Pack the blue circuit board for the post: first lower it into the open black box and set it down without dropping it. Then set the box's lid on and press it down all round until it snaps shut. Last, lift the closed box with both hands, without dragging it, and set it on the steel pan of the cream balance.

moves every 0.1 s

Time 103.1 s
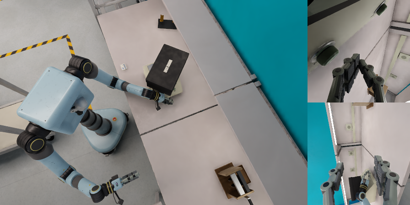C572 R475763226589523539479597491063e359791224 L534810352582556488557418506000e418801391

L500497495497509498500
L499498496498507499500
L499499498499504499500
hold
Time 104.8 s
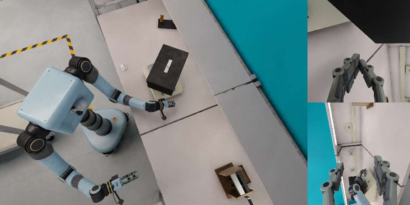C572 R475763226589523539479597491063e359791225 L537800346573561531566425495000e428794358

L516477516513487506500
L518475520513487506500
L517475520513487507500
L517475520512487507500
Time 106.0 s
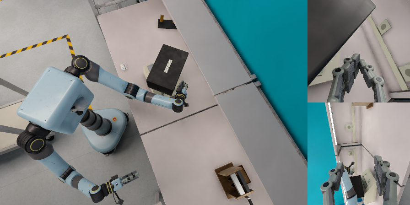C572 R474763226589523539479597491063e359791224 L552772374529544585584446500000e464756354

L500477536510492505500
L496484527507494503500
L492491517504497502500
L490496510
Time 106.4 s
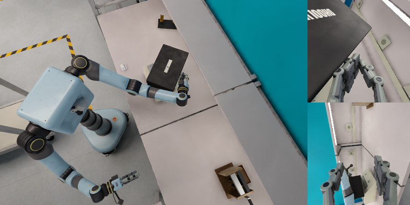C572 R474763226589523539479597491063e359791224 L551764388517535592587451503000e466753359

L489499508
L490499507
L490500507500499500500
L491499506
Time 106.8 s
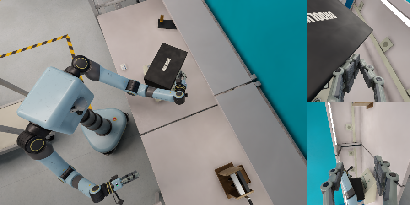C572 R474763226589523539479597490063e359791224 L548764390517535592587452503000e464760361

L490500507
L490500507
L491500507
L491499506
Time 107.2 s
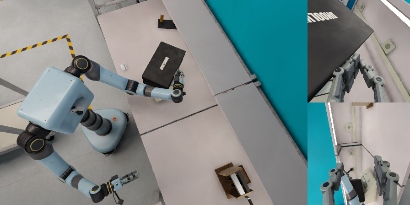C572 R474763226589523539479597491063e359791224 L544764393516535592587452503000e462765364

L491500506
L491499507
L491500507
L491499507
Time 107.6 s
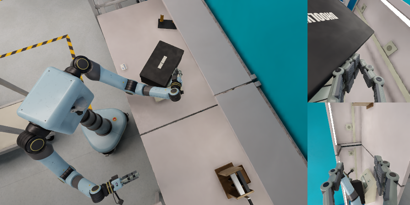C572 R474763226589523539479597491063e359791224 L541764395516535592587452503000e459769366

L491500507
L493499506
L495500504
L497500502
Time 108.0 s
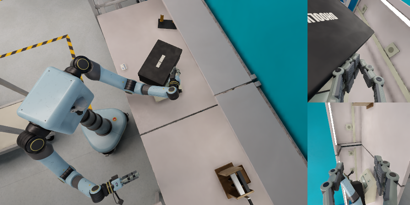C572 R474763226589523539479597490063e359791224 L538764397516535592587452503000e458771368

hold
L499499500
hold
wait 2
L502500497
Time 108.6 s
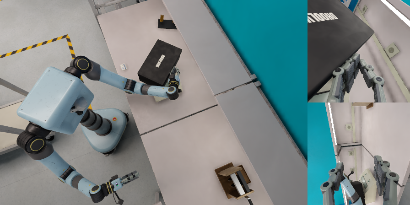C572 R474763226589523539479597491063e359791224 L537764398516535592587452503000e458772368

L505501493500501499500
L508509483498503497500
L508519473495507495500
L505533463492511492500
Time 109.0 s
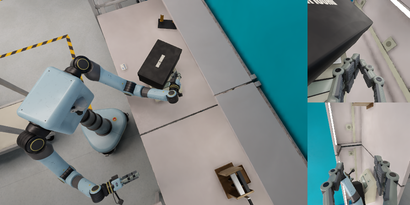C572 R475763226589523539479597490063e359791224 L541769390524538590585447500000e457772365

L502542456490513488500
L500547454488514486500
L499548454486515485500
L497549455484516485500
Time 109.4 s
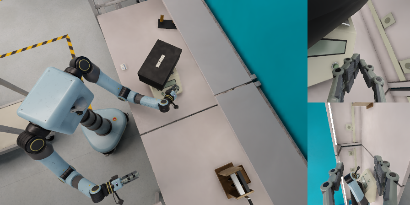C572 R475763226589523539479597491063e359791224 L541788371548545576573432495000e445782359

L493550456483516486500
L489551462483515487500
L485551469485512487500
L484544482489508489500
